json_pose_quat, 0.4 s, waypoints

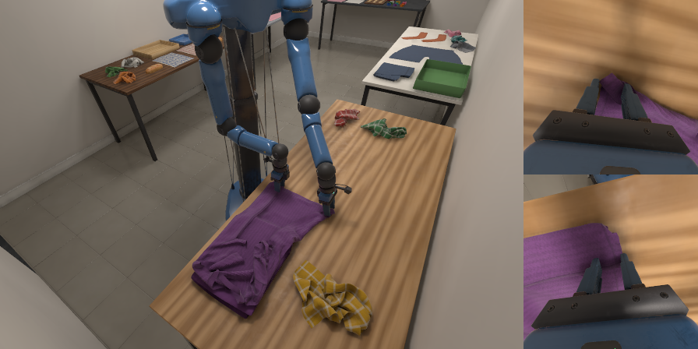R 402 -64 821, 0 0 -100, -47 88 0, 36. L 646 56 820, 19 10 -98, 47 -88 0, 42. Base. Camera 1205 -570 1798, -65 33 -68, 48 88 -4
{"right": {"position": [0.402, -0.064, 0.821], "rotation": [0.001, -0.242, 0.970, 0.000], "gripper": 0.036}, "left": {"position": [0.646, 0.056, 0.820], "rotation": [0.025, -0.965, -0.241, -0.103], "gripper": 0.042}, "base": [0.000, 0.000, 0.000]}

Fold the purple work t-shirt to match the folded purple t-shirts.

{"right": {"position": [0.402, -0.064, 0.819]}, "left": {"position": [0.646, 0.056, 0.817]}}
